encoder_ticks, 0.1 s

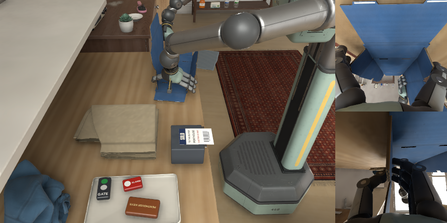R joints 79 53 -109 73 -24 46 -45, 626 -218 54, 12 81 -57, -99 13 -3, 0, tips 0 -8 142, 23 9 145, 0 7 145, -23 5 144. L joints 91 29 -117 84 -40 23 -42, 576 56 35, -9 -52 -85, 97 -23 4, 126, tips 0 97 129, 23 -95 134, 0 -94 134, -23 -97 132. Torso joints 726. Base. Camera 601 1086 721, 0 -77 -64, -100 1 -1
2943,2646,809,2877,1780,2573,1538,0,0,-8,142,23,9,145,0,7,145,-23,5,144,3084,2375,720,3005,1597,2315,1568,126,0,97,129,23,-95,134,0,-94,134,-23,-97,132,726,0,0,2048

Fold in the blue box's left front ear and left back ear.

2941,2643,804,2873,1776,2570,1538,0,0,9,132,23,-4,139,0,0,141,-23,-1,141,3090,2371,718,3008,1591,2311,1568,126,0,97,129,23,-96,133,0,-94,133,-23,-92,136,726,0,0,2048
